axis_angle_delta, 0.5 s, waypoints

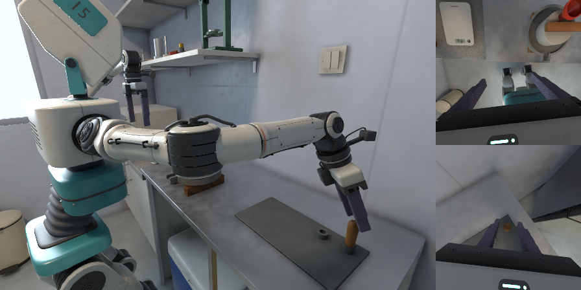R 438 -740 112, 26 -33 -91, -79 -61 0, 50. L 295 87 280, 0 0 -100, 0 -100 0, 128. Base. Camera -119 -805 453, 68 67 -30, 70 -72 -2

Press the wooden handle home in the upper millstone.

right position: -0.1 0.1 -3.8; rotation: 0.46 -0.80 0.38 0.1
left position: 0.0 0.0 0.0
base: 0.0 0.0 0.0
